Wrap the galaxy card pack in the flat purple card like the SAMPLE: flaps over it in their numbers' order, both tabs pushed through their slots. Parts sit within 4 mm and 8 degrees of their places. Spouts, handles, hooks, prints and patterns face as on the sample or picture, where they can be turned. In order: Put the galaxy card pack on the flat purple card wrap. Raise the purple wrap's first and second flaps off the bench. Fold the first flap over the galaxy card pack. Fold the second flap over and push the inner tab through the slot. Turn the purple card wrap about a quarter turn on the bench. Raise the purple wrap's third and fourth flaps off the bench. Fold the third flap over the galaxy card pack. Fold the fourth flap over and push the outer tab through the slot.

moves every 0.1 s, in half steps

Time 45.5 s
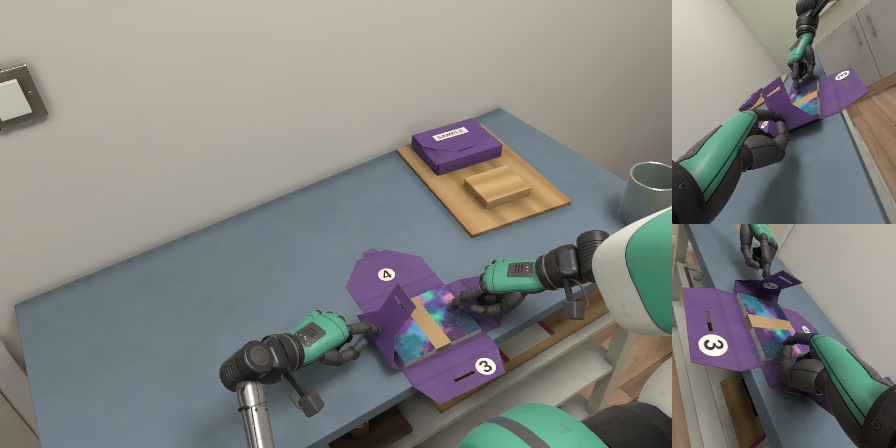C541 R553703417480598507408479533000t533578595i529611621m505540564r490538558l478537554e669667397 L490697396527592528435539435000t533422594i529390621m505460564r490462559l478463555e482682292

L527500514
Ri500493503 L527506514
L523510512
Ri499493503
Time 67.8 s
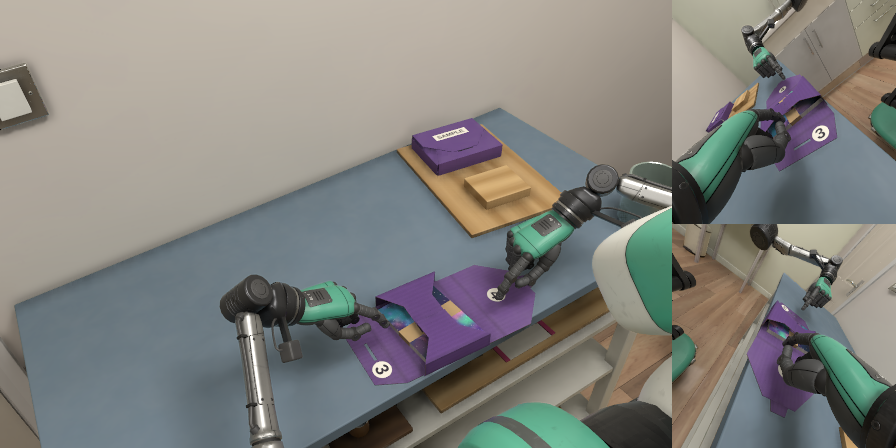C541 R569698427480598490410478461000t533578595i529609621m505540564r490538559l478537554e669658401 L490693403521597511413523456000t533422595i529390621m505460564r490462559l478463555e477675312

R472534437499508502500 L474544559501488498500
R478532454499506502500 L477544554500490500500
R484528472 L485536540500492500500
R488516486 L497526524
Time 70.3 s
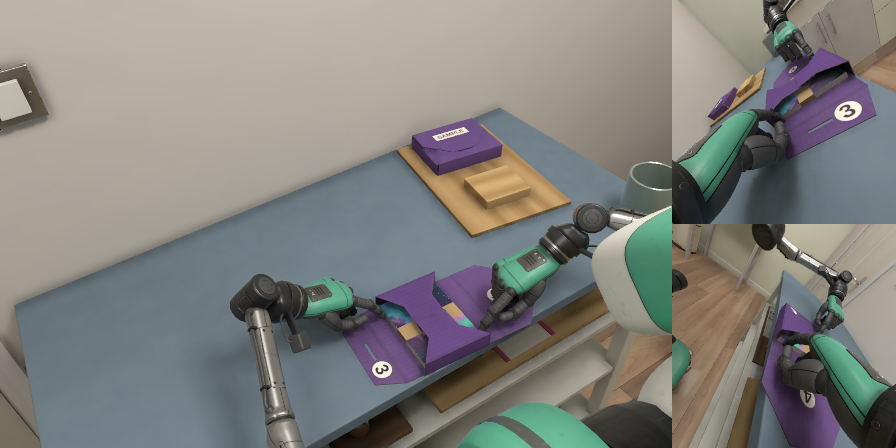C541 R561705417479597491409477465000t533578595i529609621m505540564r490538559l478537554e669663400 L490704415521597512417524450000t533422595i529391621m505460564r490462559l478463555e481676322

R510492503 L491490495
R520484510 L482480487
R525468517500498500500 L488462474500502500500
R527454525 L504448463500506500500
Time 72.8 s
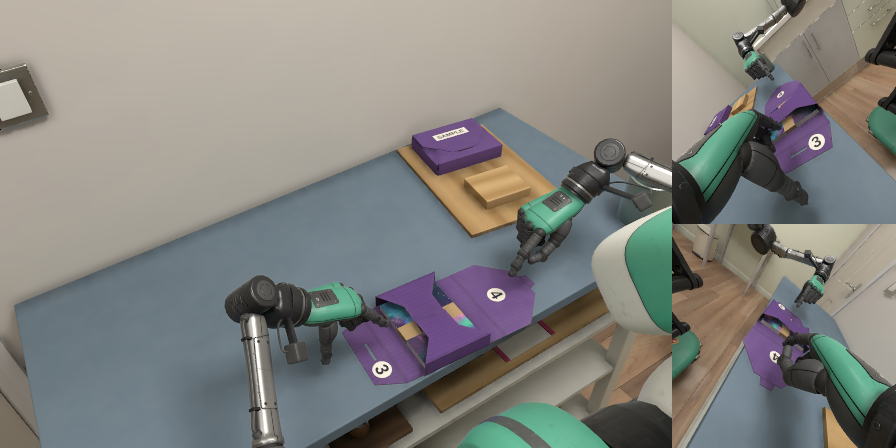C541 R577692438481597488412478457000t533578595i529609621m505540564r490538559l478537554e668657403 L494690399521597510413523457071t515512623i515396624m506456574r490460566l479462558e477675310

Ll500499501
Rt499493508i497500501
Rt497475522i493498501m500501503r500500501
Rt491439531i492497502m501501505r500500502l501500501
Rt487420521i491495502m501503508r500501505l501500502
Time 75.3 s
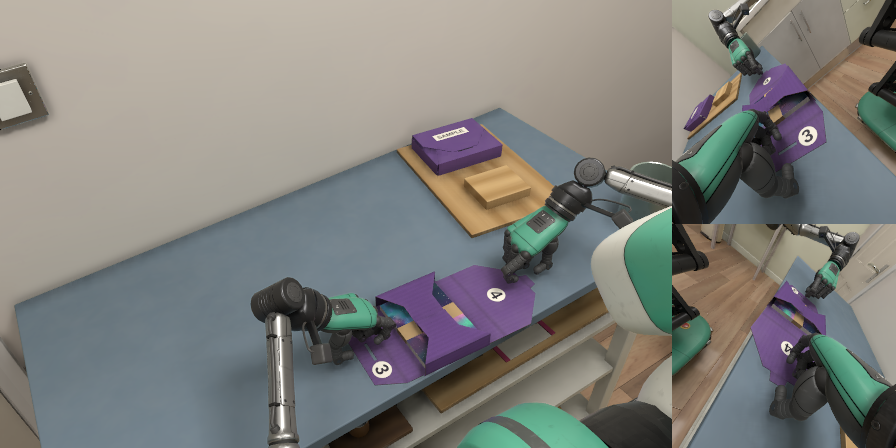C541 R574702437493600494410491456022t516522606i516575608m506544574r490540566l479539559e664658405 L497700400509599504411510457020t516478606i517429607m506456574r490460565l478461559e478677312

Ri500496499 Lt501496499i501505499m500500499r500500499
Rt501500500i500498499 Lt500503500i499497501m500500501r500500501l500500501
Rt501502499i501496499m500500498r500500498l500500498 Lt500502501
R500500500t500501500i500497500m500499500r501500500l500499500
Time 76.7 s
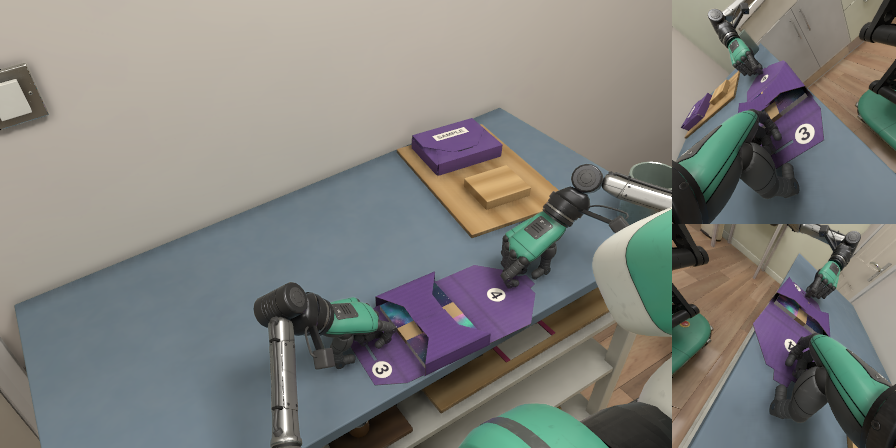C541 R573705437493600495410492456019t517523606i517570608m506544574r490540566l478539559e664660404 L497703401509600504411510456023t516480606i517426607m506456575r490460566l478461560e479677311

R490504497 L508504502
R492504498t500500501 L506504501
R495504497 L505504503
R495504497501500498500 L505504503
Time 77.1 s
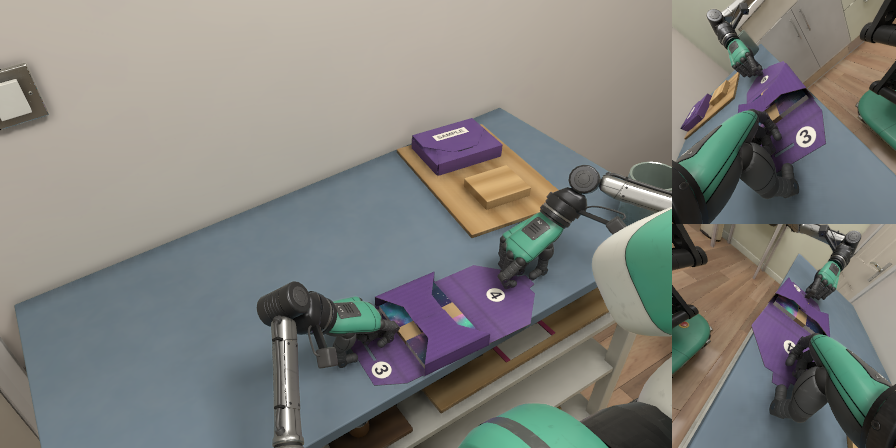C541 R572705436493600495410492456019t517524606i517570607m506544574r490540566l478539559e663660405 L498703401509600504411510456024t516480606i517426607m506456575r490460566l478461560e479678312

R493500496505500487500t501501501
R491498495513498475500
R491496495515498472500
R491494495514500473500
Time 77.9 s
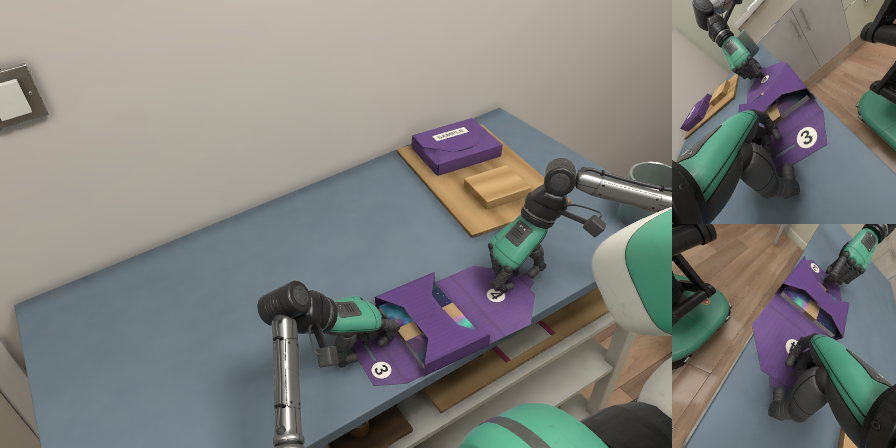C541 R571704436519598508412521457021t517520608i517569607m506544574r490540566l478539559e656657409 L498703401509600504411510456024t517481607i517426607m506456575r490460566l478461560e479678312

R484502492t499506497 Lt499499499
R483504490t499507497
R481504489 Lt499498499
R483508490t499508497
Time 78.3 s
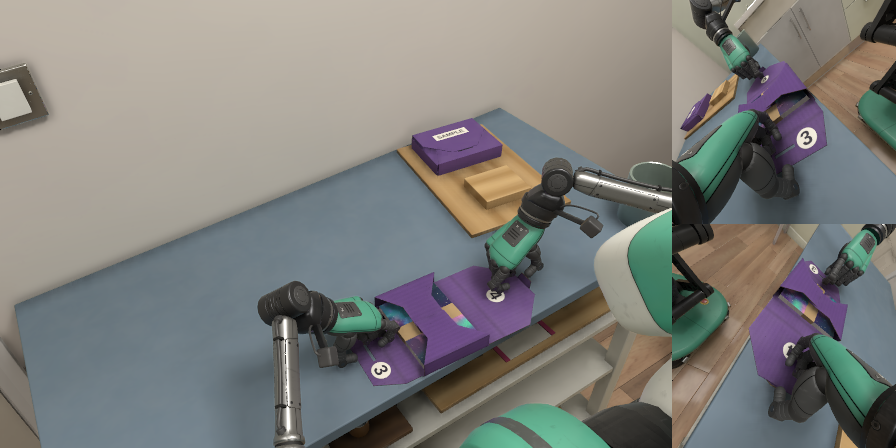C541 R568703434519598509412521457019t517523606i517570608m506544574r490540566l478539559e654657410 L498703401509600505411510456025t516481606i517426607m506456575r490460566l478461560e479678312

R489510496t500506499 Lt500497499
R494502499496500502500 Lt500498500
R498488499494500510500t500501500
R506478501490500520500t500499500
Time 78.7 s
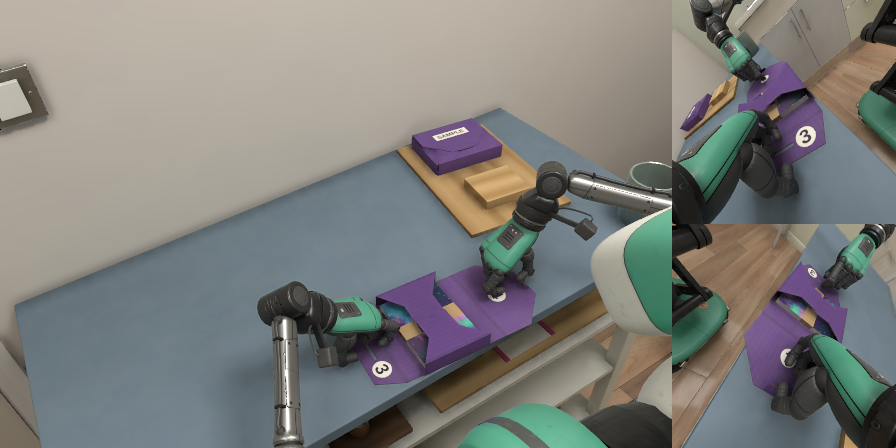C541 R567703433516599506412517456014t517528605i517570608m506544574r490540566l478539559e654658410 L498704401509599504411510456023t516479605i517426607m506456575r490460566l478461560e479678312

R520476510487500530500t500497501 L503502499
R532486517483500532500t500496502 Lt500499501
R530502516487500525500e536500482
R521516512491502515500t500498501 Lt501500501
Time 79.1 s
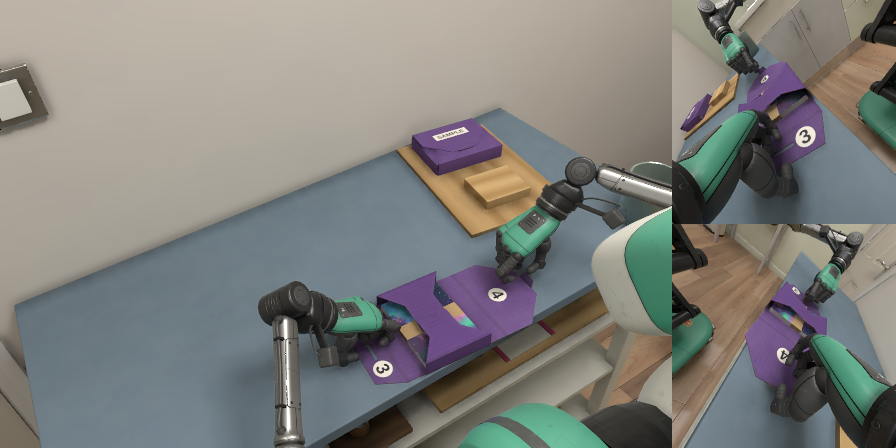C541 R571700436496600496410495456017t517525606i517570608m506544574r490540566l478539559e662658406 L499703401509599504411510456023t516479606i517426607m506456575r490460566l478461560e479678312

R509514505
R503506502499500502500
hold
R500500500
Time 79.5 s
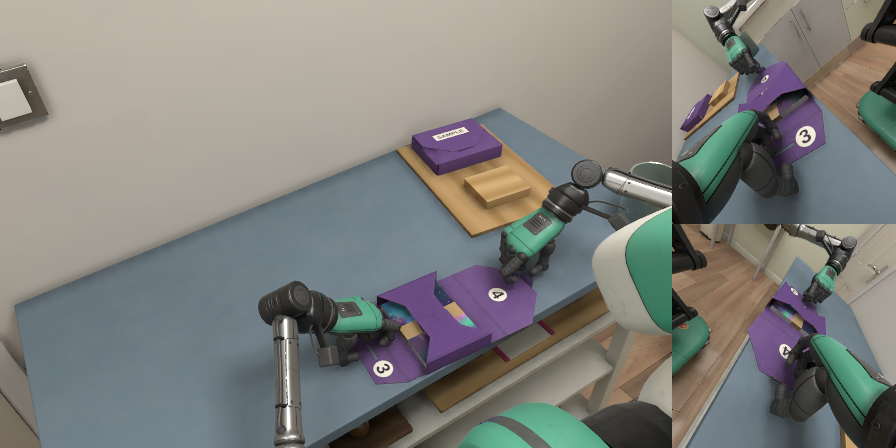C541 R572702436492600495411491456018t517524606i517570608m506544574r490540566l478539559e664659405 L499703401509599504411510457023t516479606i517426607m506456575r490460566l478461560e479678312

Lt501501501
hold
R498500499 Lt502501501
R497500498
hold
Lt502502501
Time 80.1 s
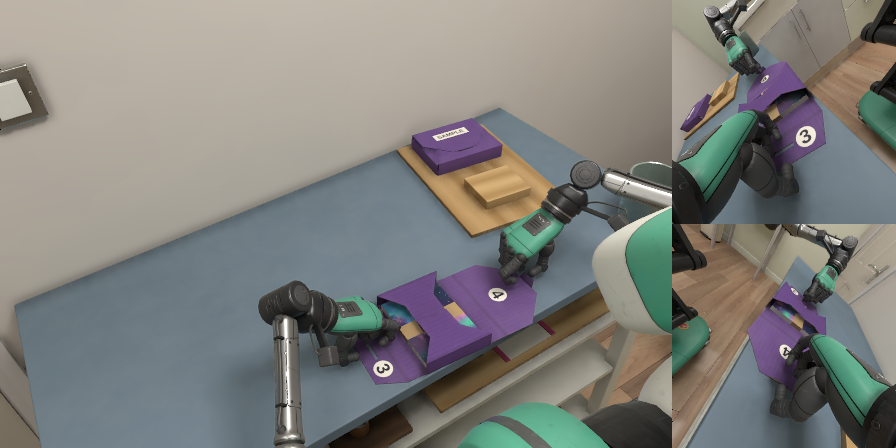C541 R572702436493600495411491456018t517524606i517570608m506544574r490540566l478539559e663659405 L499703402509599504410510457023t516480606i517426607m506456575r490460566l478461560e479678312

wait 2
R503508499
R504516500 Lt503502501
R501518498
R493512496
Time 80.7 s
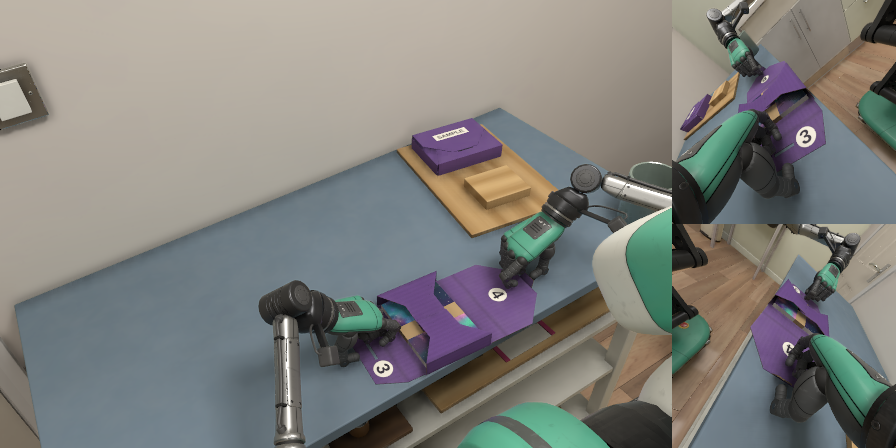C541 R572705436493600495410491456018t517524606i517570608m506544574r490540566l478539559e664660404 L499703402509599504410510457024t517480606i517426607m506456575r490460566l478461560e479678312

R488506493
R486504492
R488504493t501499501 L502504501
R490504494 L503504502500502500500
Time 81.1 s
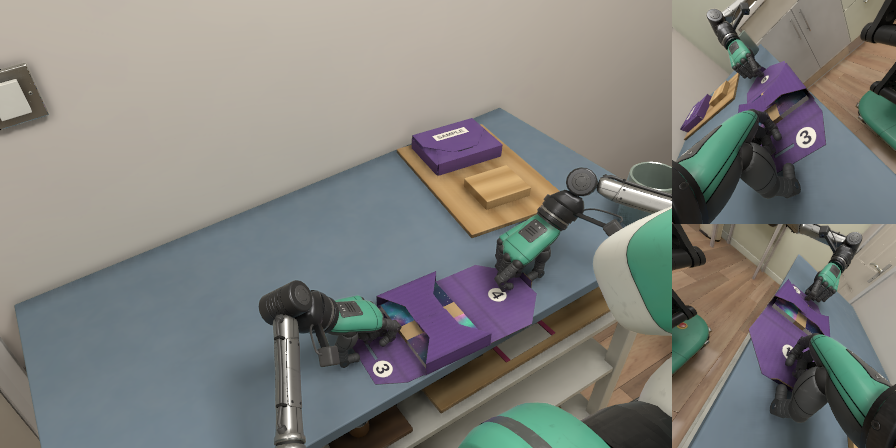C541 R570705435493600495410491456018t517524606i517570608m506544574r490540566l478539559e662660405 L499703402509599504410510457024t518481606i517426607m506456575r490460566l478461560e479678312

R491500495 L503502502t501501501
R495494497 L502500501
R495484497498500499500 L502496501500500500500t500499501
R493472496502500497500 L503490502499500502500
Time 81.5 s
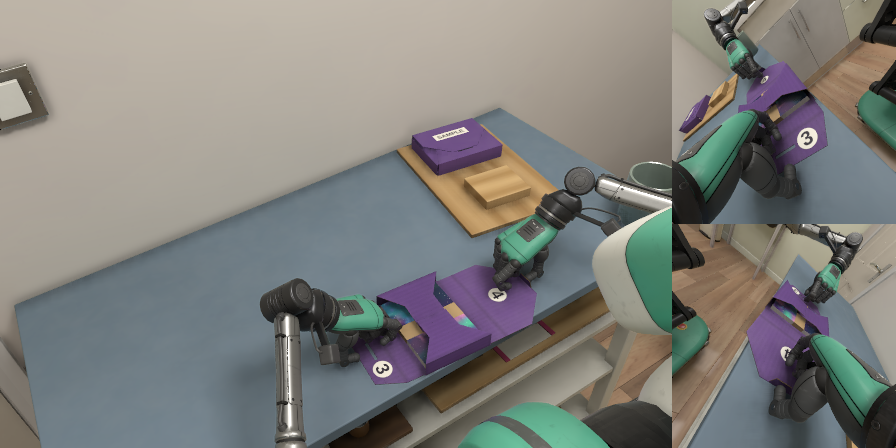C541 R569704435493600495410492457020t518523607i517570608m506544574r490540566l478539559e662660405 L499703402508600504410509457026t519482607i517426607m506456575r490460566l478461560e479677313

R490460494503500495500 L506484501497500505500
R486454492504500493500t499501499 L508480502498500508500t500497499
R479452488503500490500t499502499 L511478504498500508500t499496498
R474454485503500490500t499503498 L515478506496500507500t499495498
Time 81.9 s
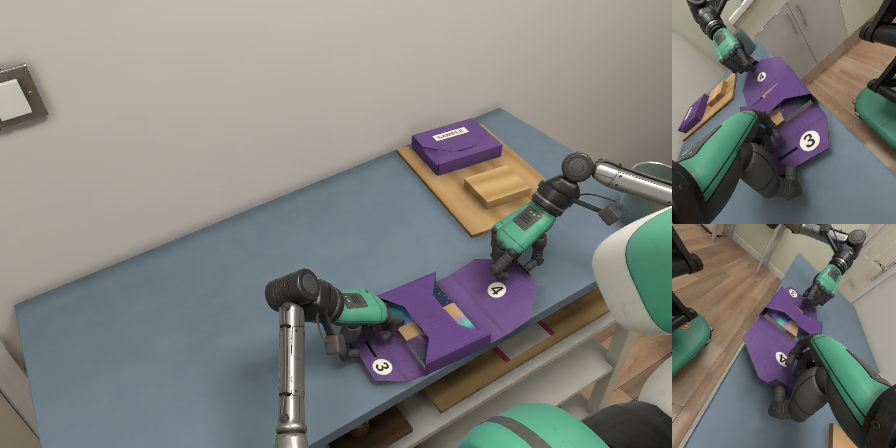C541 R567695434499600497410498457021t517521608i517570608m506544574r490540566l478539559e659657407 L500699402503600502410504457027t519484608i517426607m506456575r490460566l478461560e479676315

R469456482504498493500 L516482508495500509500t499494497
R464460478504498493500t499505498 L520484510495500509500
R459468478502500492500t499505498 L522486511496500507500t499493496
R458474477503500490500 L523488512496500507500t499493497
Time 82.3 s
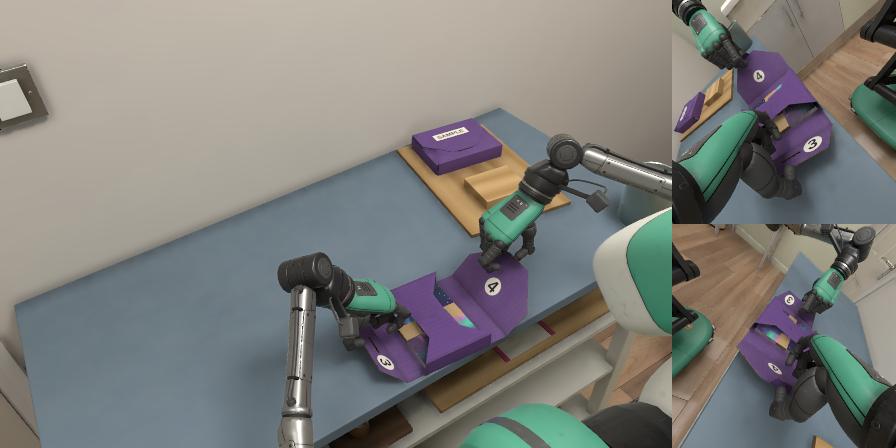C541 R561686430504600501410504457020t516522606i517570608m506544574r490540566l478539559e653654411 L502695403497600499410497456026t519482606i517426607m506456575r490460566l478461560e478674319

R457480479503498490500t500505498 L523492512496502507500t499493497
R455486478502498492500t501504500e459486515 L523498512496502507500
R458492480501500494500 L522502511496500507500t500497499
R465496484502500497500 L517502510t500499501
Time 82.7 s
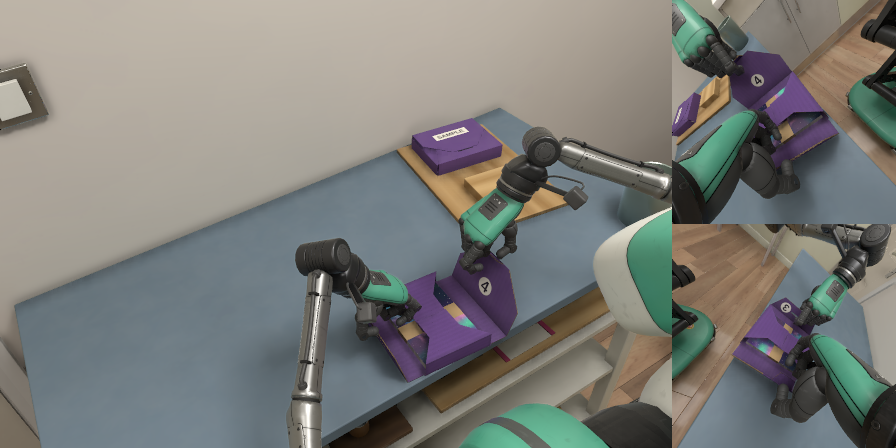C541 R552681426510599503411511456017t516525604i517570608m506544574r490540566l478539559e644651414 L506693405491600496410490457019t518476603i517426607m506456575r490460566l478461560e479673323

Lt500501502
R500506500499500502500t502501502 L498504499502500497500t500502502
R525512513497500505500t502500503 L487506495504500493500t499502503
R545518522495500509500 L480508490503500490500t499503503
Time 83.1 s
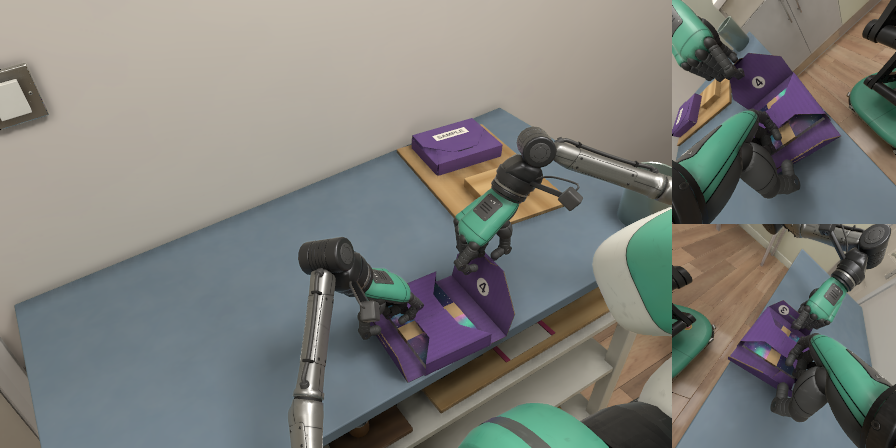C541 R552681426509600503411509456016t516527604i517570608m506544574r490540566l478539559e644652414 L506693405493600497410492457020t519477604i517426607m506456575r490460566l478461560e479673322

R555526526494500510500t502499503 L477510488503500490500t498503503
R550532525494500510500t502499503 L476512490504500489500t498503503
R543532521493500508500t502499502 L477514491503500490500t498502502
R535526516494500506500 L480508490504500493500
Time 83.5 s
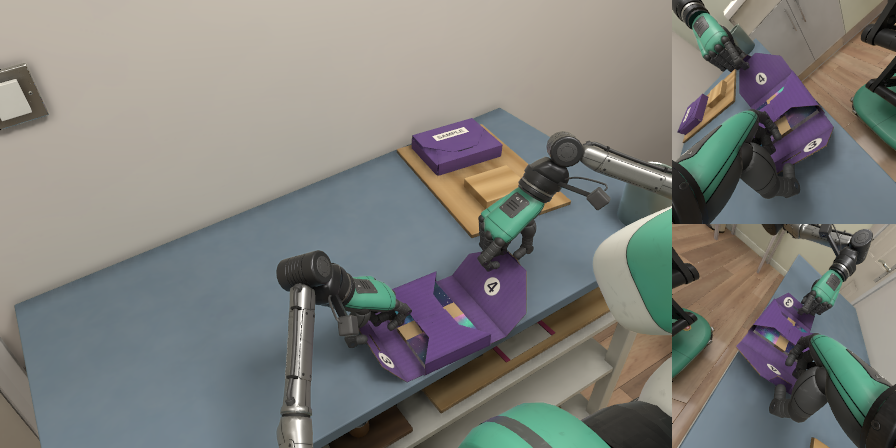C541 R562686431502600499410501456018t518524607i517570608m506544574r490540566l478539559e655654411 L502695403500600500410500457024t517480608i517426607m506456575r490460566l478461560e478674318

R523502512t500500501 L482490491505500491500
R511476504500502504500t499500499 L482470494505500487500t500500499
R499464497499506506500 L466470494509492485500
R491466495498514508500 L445478495513482482500t500499499
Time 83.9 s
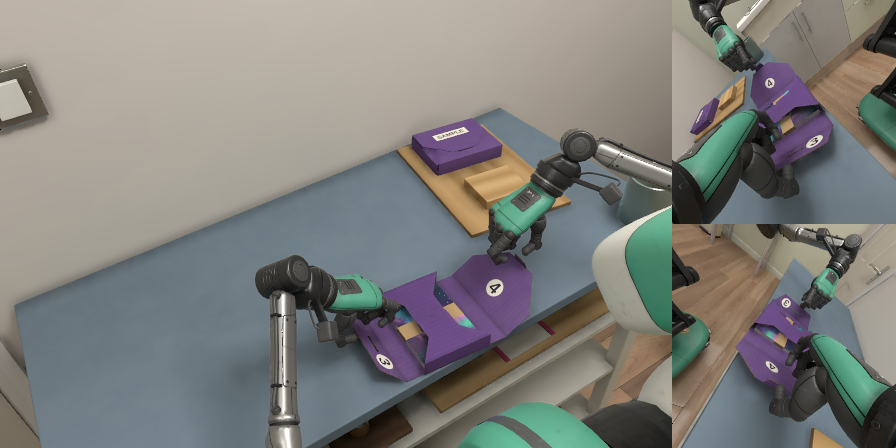C541 R564682432497600497409496459018t517524607i517570608m506544574r490540566l478539559e659654409 L496690402510599507412512453024t516481607i517426607m506456575r490460566l478461560e477674312

R485478491499524506500 L429494495514476480500
R481492489499530506500 L423504496515474479500
R478504489499534506500 L420508497515472479500
R477506488500534507500 L422508498514472480500
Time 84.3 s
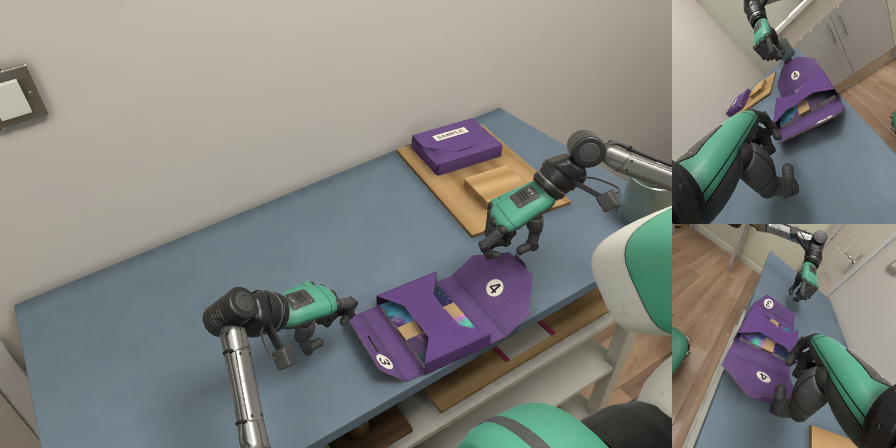C541 R561681430493600498403492477018t517524607i517570608m506544574r490540566l478539559e661654408 L482690402522596519424528441023t516480607i517426607m506456575r490460566l478461560e476676306

R478506487500534507500e519498492 L434508498512476484500
R476506486500534507500 L452506499509482489500
R476506486500534507500 L475504499
R476506486500534507500 L493502500501498498500
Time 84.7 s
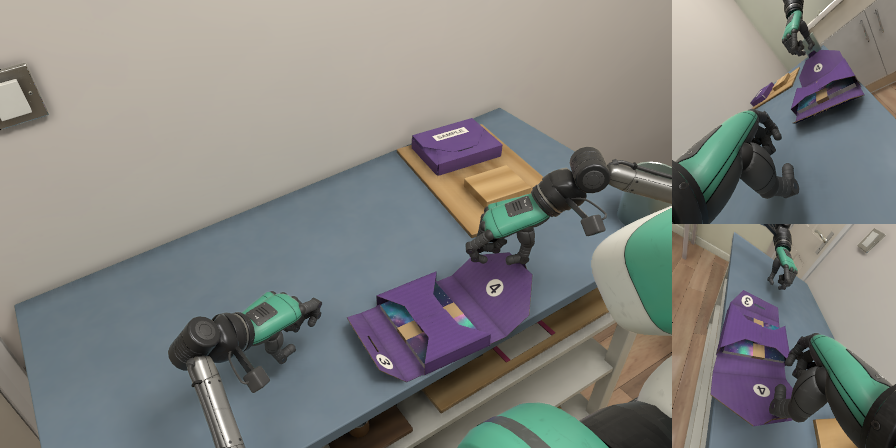C541 R555682428488599501401488502018t517524607i517570608m506544574r490540566l478539559e664654407 L471692402527592528435539434023t516480607i517426607m506456575r490460566l478461560e477677304

R478506487500536507500 L500500500
R476506486500534507500
R478504487500530507500
R483504490499524506500
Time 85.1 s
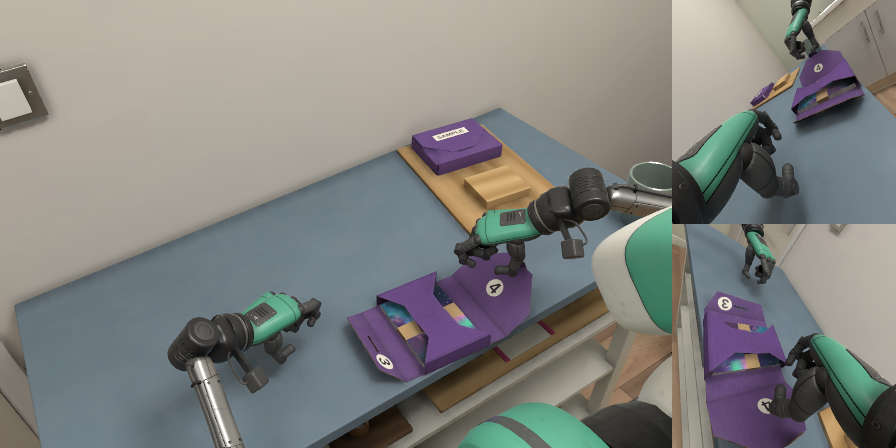C541 R550683425483598505405483526018t517524607i517570608m506544574r490540566l478539559e663657406 L471692402527592528435539434023t516480607i517426607m506456575r490460566l478461560e477677304

R491502495500514504500
hold
hold
R500500500
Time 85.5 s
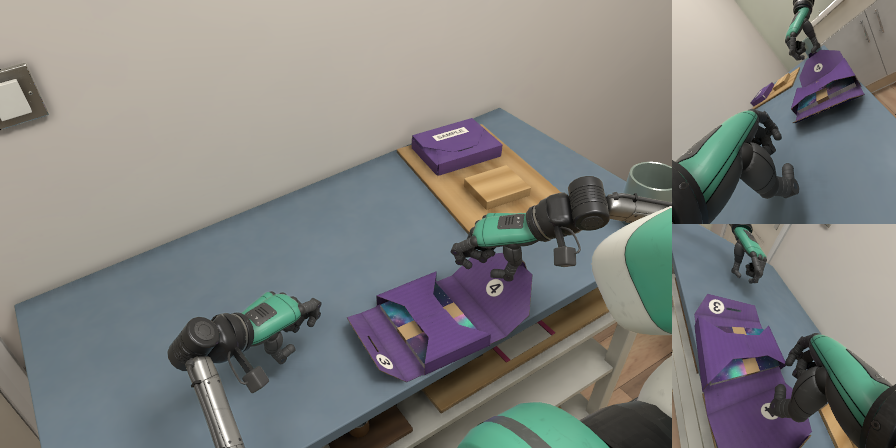C541 R549684425482598506407481532018t517524607i517570608m506544574r490540566l478539559e663658406 L471692402527592528435539434023t516480607i517426607m506456575r490460566l478461560e477677304

hold
Lt509494503i499492504m500500505r500500501
Lt534478502i501467508m498489531r500502514l501501506
Lt549458492i503450503m497446551r497477546l497492530
Lt542442477i509444487m498403530r493426548l488457544
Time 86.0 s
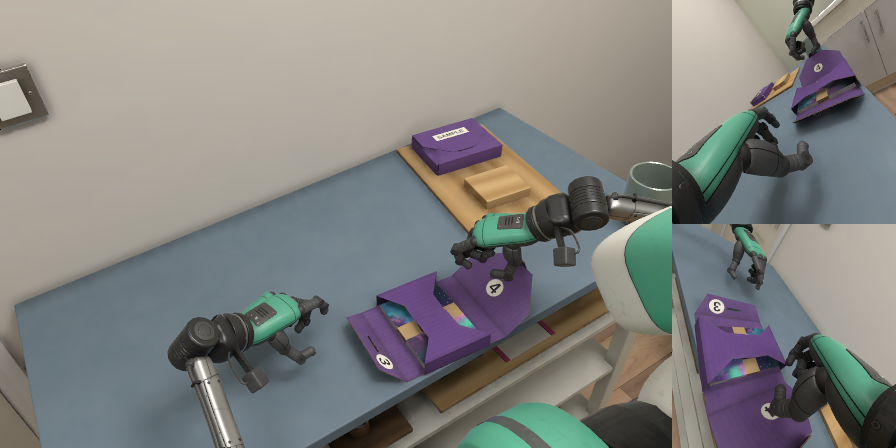C541 R549684425482598506407481532018t517524607i517570608m506544574r490540566l478539559e663658406 L471692402527592528435539434030t557453607i518386615m503431620r489455598l480460578e477677304

Lt515438465i508464485m500401496r493395515l478424524
Lt494454471i507483488r495416487l481429501
Li504494494m501486491r499469486l493460487
Lt491493498i503501501m500509507r500497497l500485489
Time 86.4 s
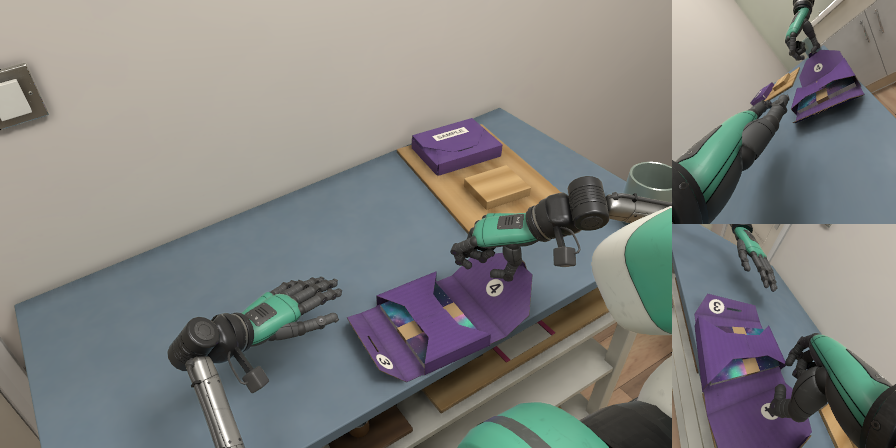C541 R549684425482598506407481532018t517524607i517570608m506544574r490540566l478539559e663658406 L471692402527592528435539434028t561399574i526359599m504352607r483361604l459385592e477677304

Lt493507511i503509509m500556522r502529516l502502501
Lt488515517i502524519m501597494r505578508l508541513
Lt479520516i501527518m501594454r507598469l516577493
Lt479517512m500555439r506572444l517572463
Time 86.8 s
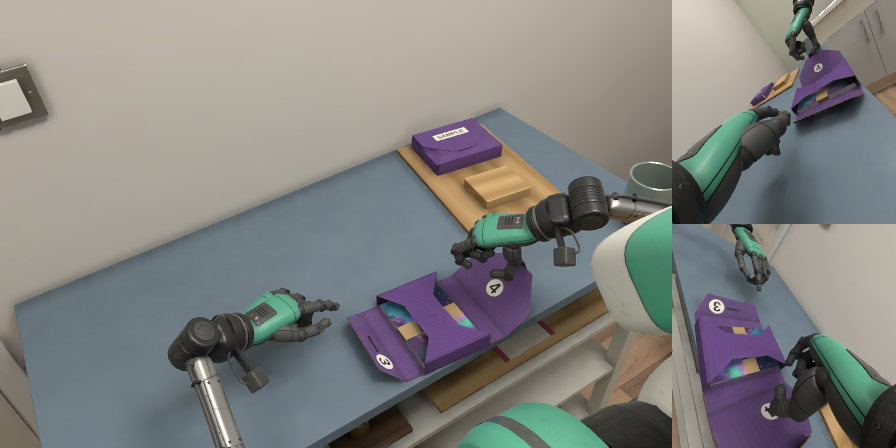C541 R549684425482598506407481532018t517524607i517570608m506544574r490540566l478539559e663658406 L471692402527592528435539434000t543415593i529384618m505456592r489453599l465445598e477677304

Lt485509503r503526447l515538454
Li500504502l507506469
Lt498502500m500500495r500499492l501500490
Lr500500497l500499495
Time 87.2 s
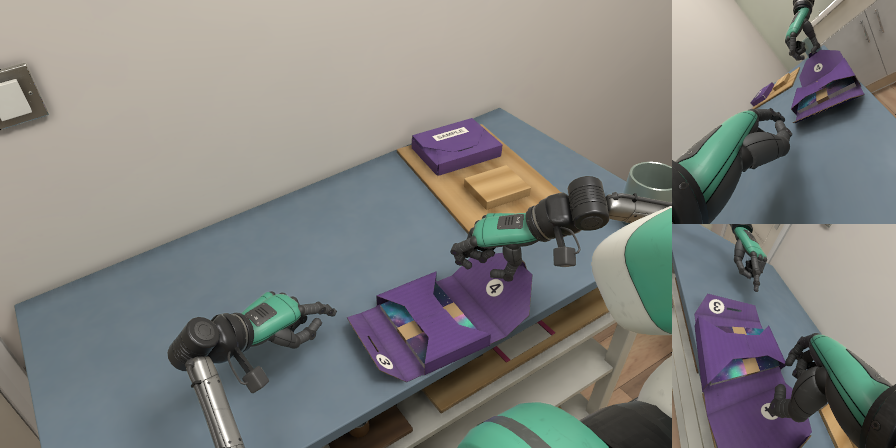C541 R549684425482598506407481532018t517524607i517570608m506544574r490540566l478539559e663658406 L471692402527592528435539434000t533421595i528390621m506460564r490463560l478463556e477677304

Rt513505503i499507503m500500505r500500501 Lt500502500
Rt536524500i500531509m498510532r500500517l501499506 Ll500500498
Rt547543490i504557501m497554551r497527548l496508530
Rt537558475i508559490m498597530r491578547l487541544
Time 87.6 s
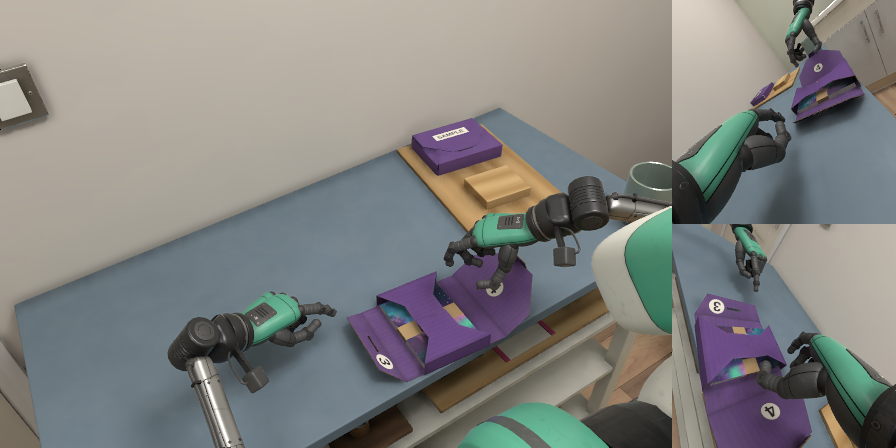C541 R549684425482598506407481532024t559552606i518613616m503569620r489548600l480541578e663658406 L471692402527592528435539434000t533422594i528390621m505460564r490463559l478463554e477677304

Rt509559466i508542481m500599496r493599518l480578523
Rt492543472i507516489r496577488l483571501
Rt490522483i504507493m501514490r500533482l492538489
Rt494504499i503499502m500493506r500509492l497510492
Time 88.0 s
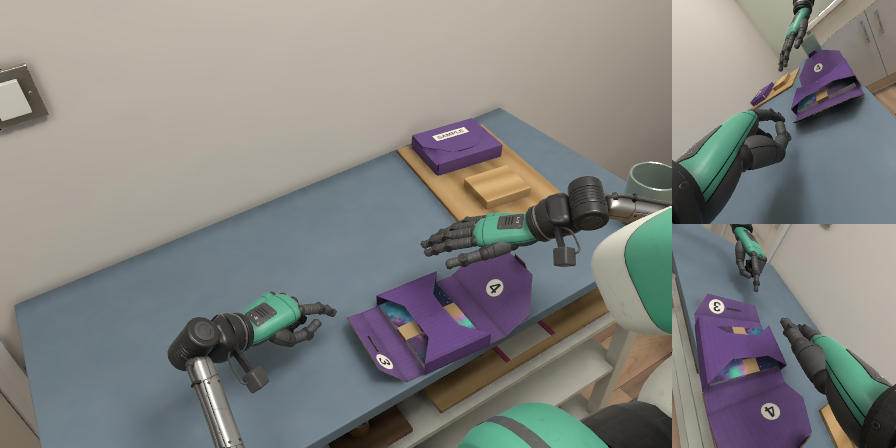C541 R549684425482598506407481532026t560603573i527641599m504646609r483640603l458614593e663658406 L471692402527592528435539434000t533422594i528390621m505460564r490463559l478463554e477677304

Rt496491511i502490509m500445522r501480512l499495503
Rt489484518i502476519m501403495r505424512l508459511
Rt479480517i502473518m501404455r507399475l519426489
Rt477484511m499444438r506424442l518432460
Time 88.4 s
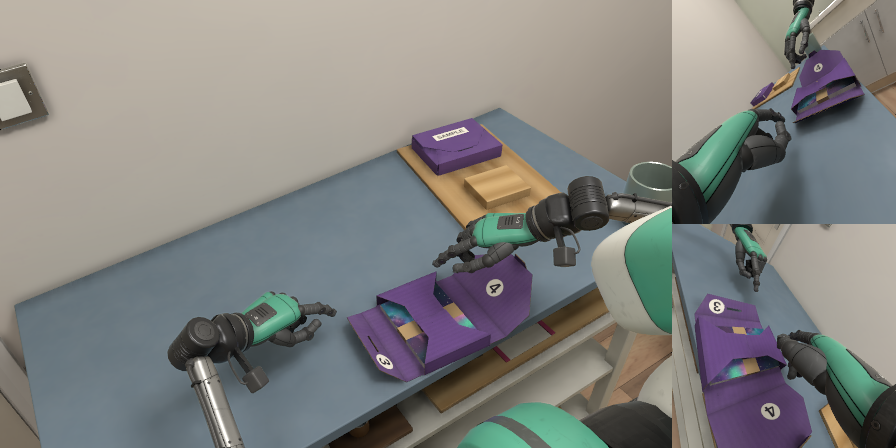C541 R549684425482598506407481532000t544585592i529617618m504543592r489549602l466554597e663658406 L471692402527592528435539434000t533422594i528390621m505460564r490463559l478463554e477677304

Rt484491504i500490505l516465454
Rt492497501i500496502l506495470
Rt499498501m500501496l501500493
R501502498t500498501r500500498l500500497
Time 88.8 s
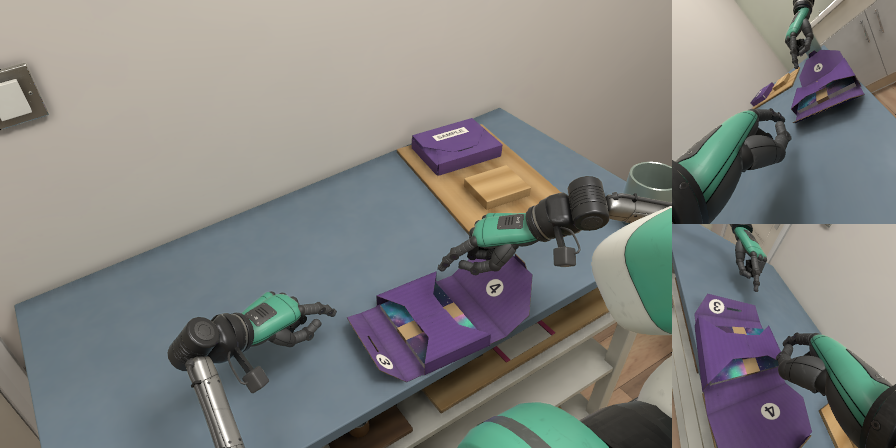C541 R549684425482598506407481532000t533580594i529610621m505540565r490538560l478537557e663658406 L471692402527592528435539434000t533422594i528390621m505460564r490463559l478463554e477677304

R501514498t500498500l500500498
R500530500t500499500l500500498
R498550499498502499500t499500500
R498562496l500500499
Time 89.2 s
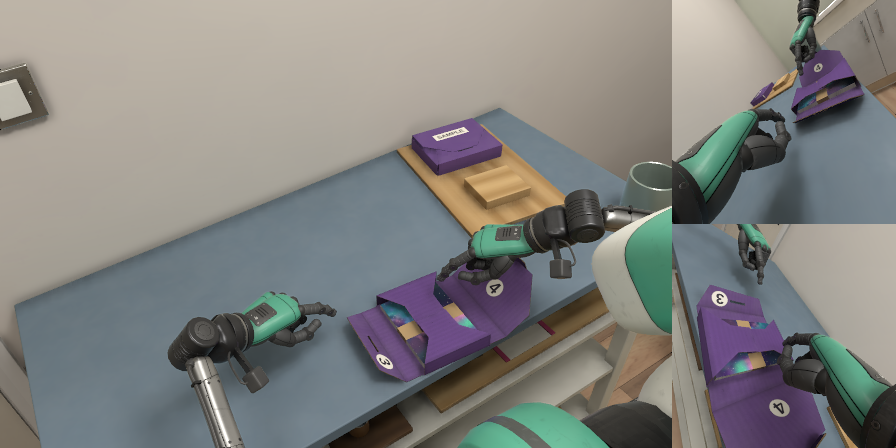C541 R549692424482598506407481533000t533578595i529610621m505541564r490538559l478537555e663660404 L471692402527592528435539434000t533422594i528390621m505460564r490463559l478463554e477677304

R499560497500502500500
R500550500 L500502500
R500536500 L502514501
R501526498 L505530503
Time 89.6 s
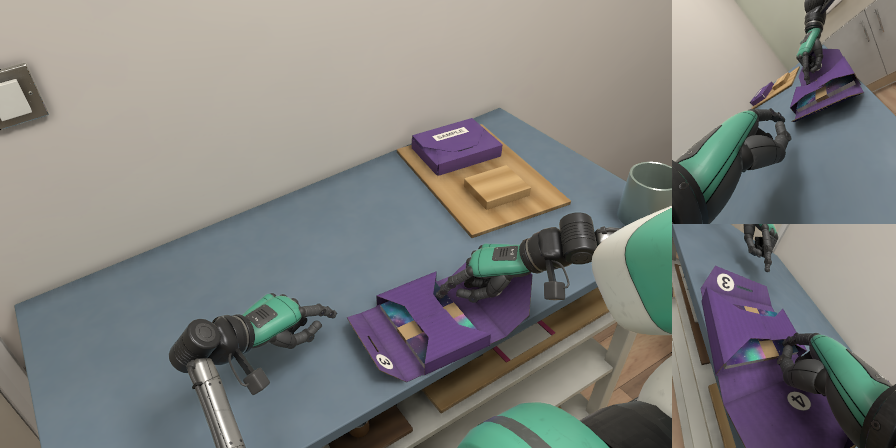C541 R549702424482598506408481533000t532578595i529610621m505541564r490538559l478537554e663664402 L472695403527592528435539434000t533422594i528390621m505460564r490463559l478463554e478678304

R501520498 L512548507500502500500
R503516499 L521558512
R503512499 L534544518
R503508499 L542518520
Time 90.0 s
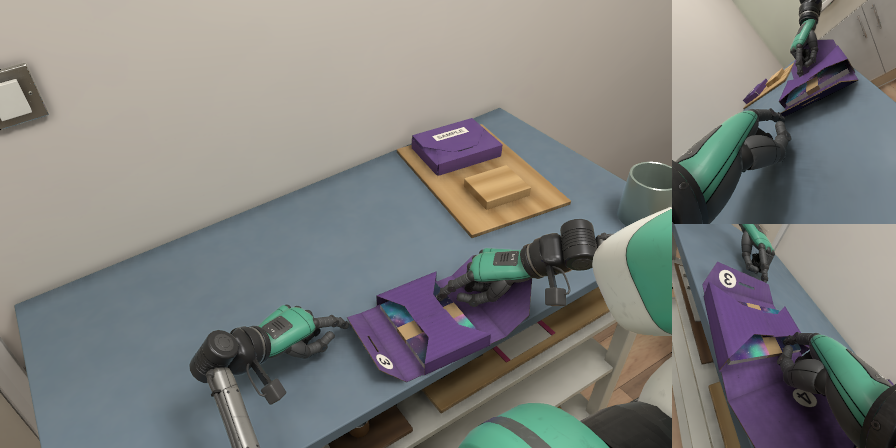C541 R549703424481598506408480533000t532578595i529613620m505541564r490538559l478537554e664665401 L477703405527592528435539435000t533422594i528390621m505460564r490463559l478463554e481680305

Ri499497501 L540498519
L530490516
Ri499496501 L522490511
Ri499495502 L514492508i501499500
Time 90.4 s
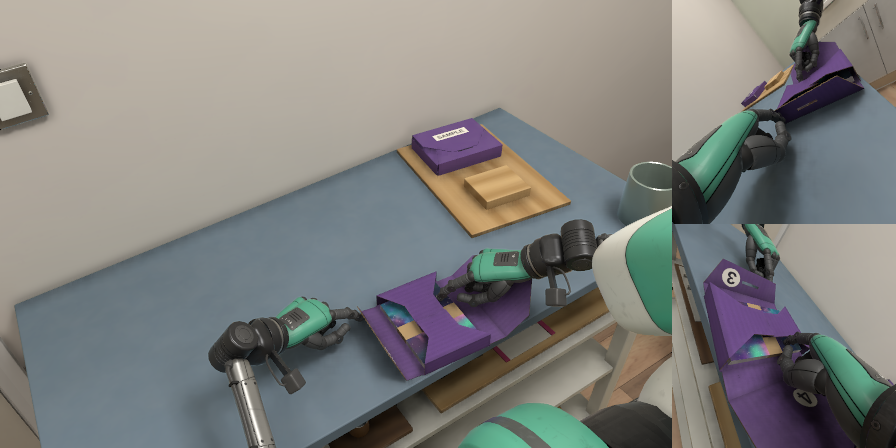C541 R549703424481598506408480533000t532578595i529613620m505541564r490538559l478537554e664665401 L483702408527592528435539435000t533422594i528391622m505460564r490463559l478463554e482682306

Ri500494502 L512492507
L513486505i501498499
Ri500494502 L518482509e495494501
Ri500494503 L522478511
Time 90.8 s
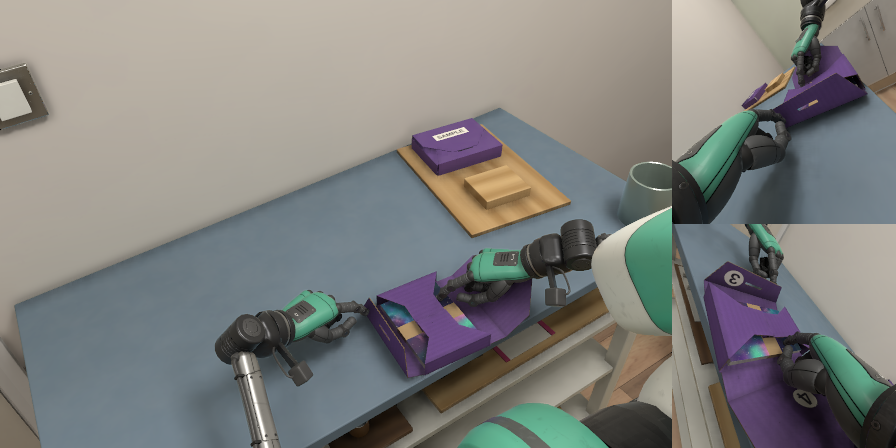C541 R549703424481598507408480533000t532578595i529612620m505541564r490538559l478537554e664665401 L486699409527592528435539435000t533422594i528393622m505460564r490463559l478463554e482682306

L525478513i501495498
Ri499493503 L528484515
L530492516i501495498
L528498515i501495498
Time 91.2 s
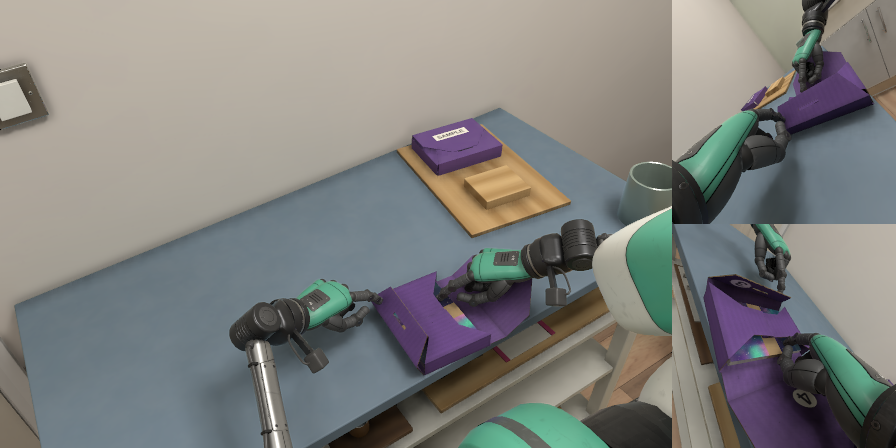C541 R549703424480598507408479533000t532578595i529611621m505541564r490538559l478537554e664665401 L493696413527592528435539435000t533422594i529390621m505460564r490463559l478463554e483682308

L528502515
L527506514
Ri500493502 L518506509
hold
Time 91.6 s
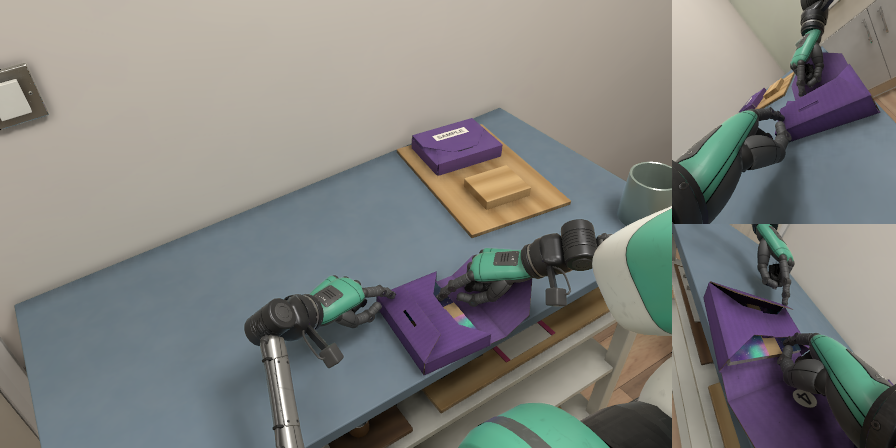C541 R549703424480598507408479533000t532578595i529611621m505541564r490538559l478537554e664665401 L497697414528592528435539435000t533422594i529387620m505460564r490463559l478463554e484683309

Ri500492502
Li500500501
hold
Ri499492503 L503506502i500502501
L505510503
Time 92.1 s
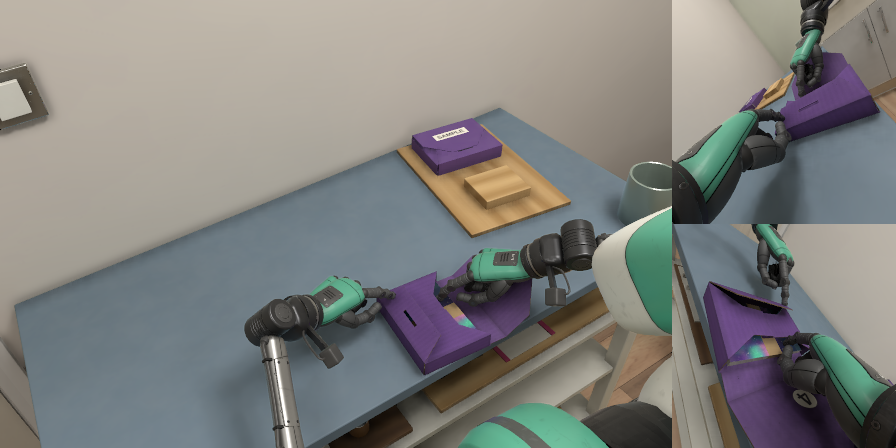C541 R549703424480598507408479533000t532578595i529611621m505541564r490538559l478537554e664665401 L497697414528592528435539435000t533422594i529387621m505460564r490463559l478463554e484683309

Ri499491503 L505514503i500502501
L501514503
L501514503i500502501
L502510501i500501500
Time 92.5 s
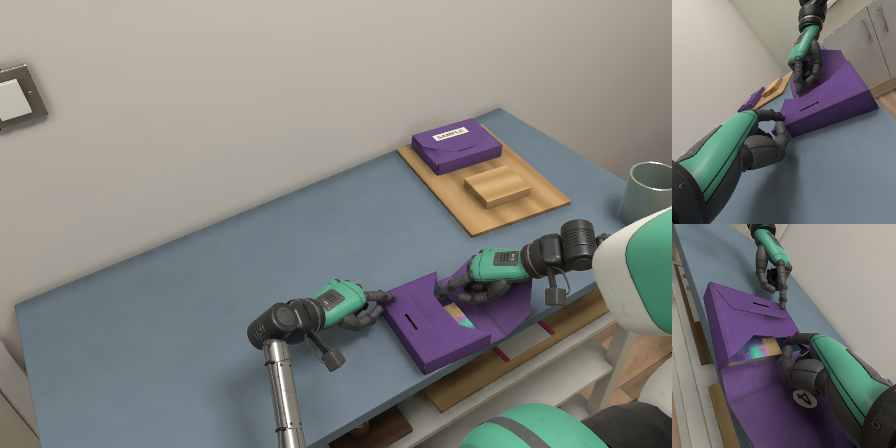C541 R549703424480598507408479533000t532578595i529610621m505541564r490538559l478537554e664665401 L497700415528592528435540435000t533422594i530387621m505460564r490463559l478463554e485684309

R500502500
R499494502 Li499503501
R499484502i500492503 Li499505502
R502472501499502497500i500494502e498484511 Li499506502
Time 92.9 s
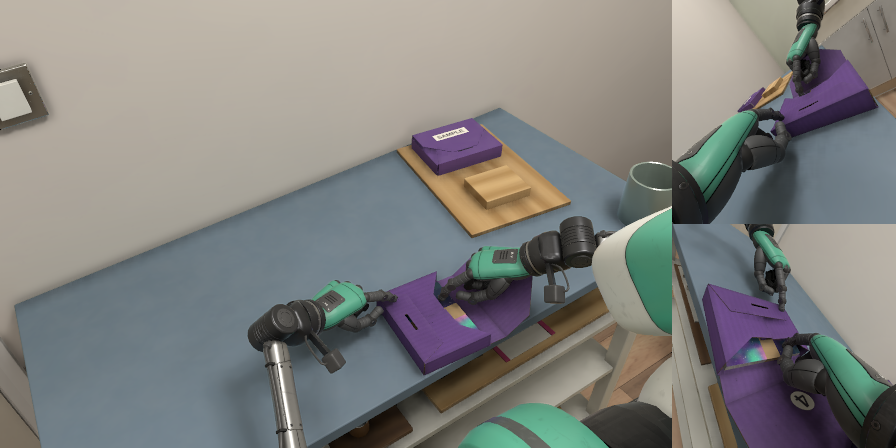C541 R548702424482598506408481533000t532578595i528604623m505541564r490538559l478537554e664664402 L497700415528592528435540435000t533422594i529386620m505460564r490463559l478463554e485684309

R503452499i500500501 Li499507502
R505436503500498500500i500506498 Li499508503
R523434516501492503500i500507498
R548442533500486504500
